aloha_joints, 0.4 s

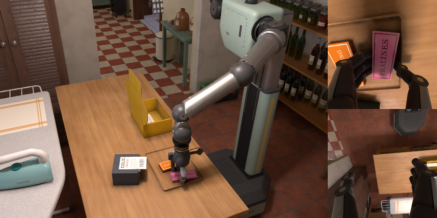R joints 4 140 -6 102 -76 49 14, 381 -520 471, 0 0 -100, 0 100 0, 126, tips 0 -75 145, 23 74 147, 0 74 147, -23 74 147. L joints 81 36 -115 43 -63 16 2, 625 445 23, -1 -1 -100, 19 98 -1, 45, tips 0 33 145, 23 -30 147, 0 -30 147, -23 -30 147. Torso joints 813. Base. Camera 1057 1325 998, -31 -78 -54, -93 37 0
[1.409, 0.631, -2.009, 0.759, -1.095, 0.287, 0.039, 0.36, 0.000, 0.033, 0.145, 0.023, -0.030, 0.147, 0.000, -0.030, 0.147, -0.023, -0.030, 0.147, 0.073, 2.452, -0.098, 1.784, -1.335, 0.855, 0.241, 1.00, 0.000, -0.075, 0.145, 0.023, 0.074, 0.147, 0.000, 0.074, 0.147, -0.023, 0.074, 0.147, 0.813, 0.000, 0.000, 0.000]

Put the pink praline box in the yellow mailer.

[1.459, 0.671, -1.997, 0.853, -1.132, 0.254, 0.035, 0.23, 0.000, 0.022, 0.143, 0.023, -0.027, 0.146, 0.000, -0.026, 0.145, -0.023, -0.026, 0.146, 0.077, 2.452, -0.100, 1.786, -1.336, 0.855, 0.240, 1.00, 0.000, -0.075, 0.145, 0.023, 0.074, 0.147, 0.000, 0.074, 0.147, -0.023, 0.074, 0.147, 0.813, 0.000, 0.000, 0.000]
